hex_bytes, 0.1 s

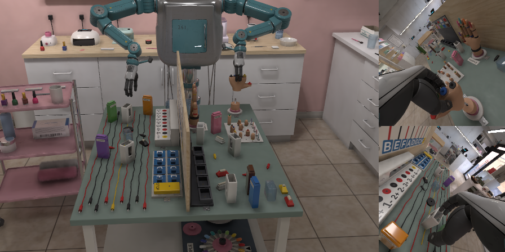R -296 769 1920, 1 100 1, -25 1 -97, 59, tips 15 10 124, 21 83 125, 4 84 125. L 258 718 1990, 0 100 0, -1 0 100, 25, tips 15 -25 124, 22 -64 125, 4 -64 125. Base. Camera 921, 0 45 89, 100 0 0

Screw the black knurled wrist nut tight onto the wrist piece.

80080080080080080062D800800800800800800800800800800800800800800800E5880080080080080080080080080083479082F
